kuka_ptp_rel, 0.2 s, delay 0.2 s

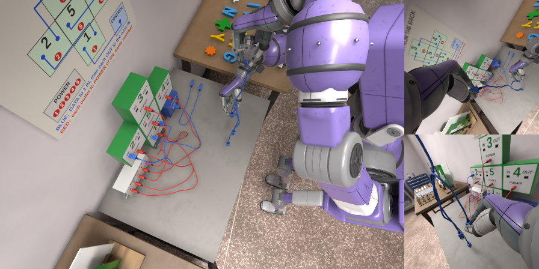R joints 65 53 -43 110 97 -53 24, 455 -73 231, -35 65 -68, 88 47 0, 0, tips 18 37 124, 15 61 125, 6 44 64, -10 41 57. L joints 163 5 -82 62 97 -110 28, 450 -6 635, -4 38 -93, -92 35 18, 0, tips 15 -37 124, 16 -60 125, 7 -45 63, -11 -43 55. Torso joints 442. Base. Camera 445 364 1094, 11 -34 -93, -96 -28 -1

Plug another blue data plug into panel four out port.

R: GRIP(0.0)
